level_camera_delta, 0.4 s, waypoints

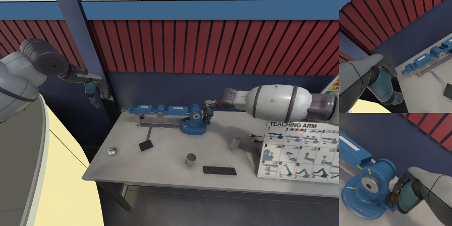R 262 516 599, -1 100 3, -5 -3 100, 22, tips 20 37 153, 30 80 154, 6 79 154. L -350 308 491, 1 100 0, -5 0 -100, 59, tips 22 -18 153, 30 -97 155, 6 -97 155. Base. Head 3 39. Camera 1481, 0 63 78, 100 0 0

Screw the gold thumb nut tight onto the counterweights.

R499499502500554502485t503512497i500493497m500498499 L500499499501501500499t500501500i501500500m500501500 B500500500
